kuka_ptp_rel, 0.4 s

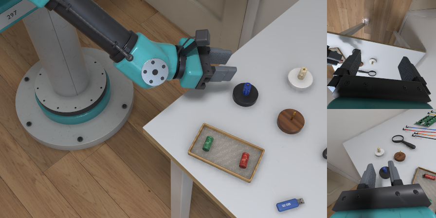R joints -6 54 82 99 34 40, 762 22 136, 57 77 -29, 80 -60 0, 34. L joints -12 28 98 -23 61 25, 618 229 259, 0 0 -100, 0 100 0, 94. Camera 1061 -448 860, -38 36 -86, 71 71 -2

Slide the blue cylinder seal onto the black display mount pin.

END
